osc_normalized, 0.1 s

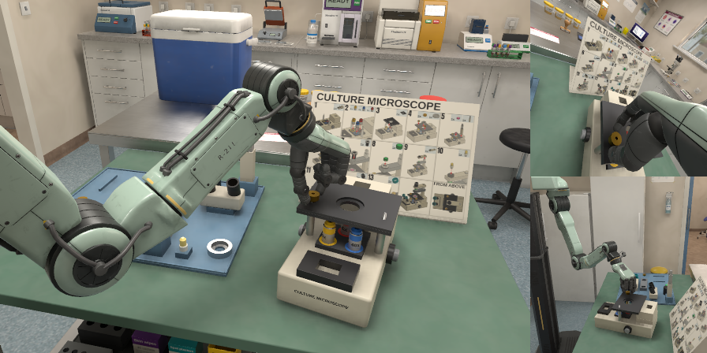R 479 -480 169, 1 -2 -100, 58 -81 2, 15, tips 16 32 148, 26 79 150, 8 53 84, -13 49 75. Camera -233 -367 561, 89 -2 -45, -1 -100 3

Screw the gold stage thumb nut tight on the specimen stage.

[0.000, 0.000, 0.000, 0.000, 0.000, 0.000, 0.94, -0.019, 0.019, -0.001, 0.014, -0.020, -0.001, 0.000, 0.000, 0.000, 0.000, 0.000, 0.000]
